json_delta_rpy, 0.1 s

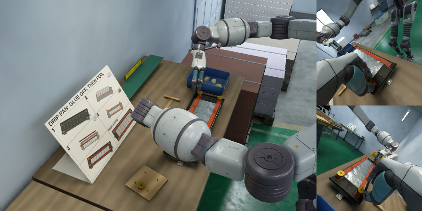R 731 -66 103, -6 27 -96, -17 94 28, 35, tips 21 31 153, 29 85 155, 6 86 155. L 714 330 76, 0 0 -100, 37 93 0, 18, tips 21 -39 153, 30 -78 155, 5 -76 154. Base. Camera 425 1113 962, 31 -71 -64, -92 -40 0

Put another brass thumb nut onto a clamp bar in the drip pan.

{"left": {"position": {"x": 0.0, "y": 0.8, "z": -0.8}, "grip": 0.03}}
